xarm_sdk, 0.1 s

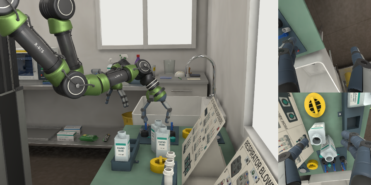R 520 217 196, -1 -1 -100, -100 6 1, 79, tips 0 -49 145, 12 47 146, -12 47 146. L 232 627 165, 0 0 -100, -90 43 0, 126, tips 0 75 145, 12 -74 147, -12 -74 147. Base. Camera 667 -1071 592, -17 96 -20, 99 17 -2
right.set_servo_cartesian([519.5, 216.8, 196.5, 179.6, -0.4, -93.7])
right.set_gripper_position(534)
right.move_thumb(0.0, -48.8, 145.2)
right.move_index(11.5, 47.4, 146.4)
right.move_middle(-11.5, 47.4, 146.4)
left.set_servo_cartesian([232.0, 626.9, 164.6, 179.9, 0.0, -115.2])
left.set_gripper_position(850)
left.move_thumb(0.0, 75.2, 145.4)
left.move_index(11.5, -74.1, 146.5)
left.move_middle(-11.5, -74.1, 146.5)
base.move(0.0, 0.0, 0.0)

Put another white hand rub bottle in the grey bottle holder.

right.set_servo_cartesian([546.4, 232.8, 189.9, 180.3, 0.2, -94.5])
right.set_gripper_position(540)
right.move_thumb(0.0, -49.6, 145.1)
right.move_index(11.5, 47.8, 146.4)
right.move_middle(-11.5, 47.8, 146.4)
left.set_servo_cartesian([231.7, 626.7, 164.7, 179.9, 0.0, -115.2])
